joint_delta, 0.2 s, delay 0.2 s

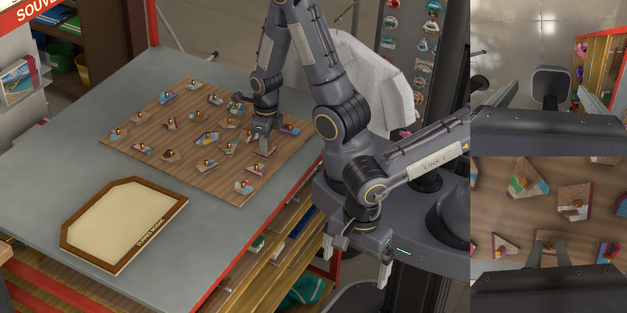R joints 97 9 1 136 7 15 -31, 33 -448 30, -1 0 -100, -95 -31 1, 23. L joints -30 28 -4 92 -17 70 34, 441 66 236, 0 0 -100, 0 -100 0, 110. Torso joints 528. Base. Camera 1308 476 1281, -60 -49 -63, -62 78 -1

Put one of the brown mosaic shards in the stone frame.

R499500499500499500501477 B500500500
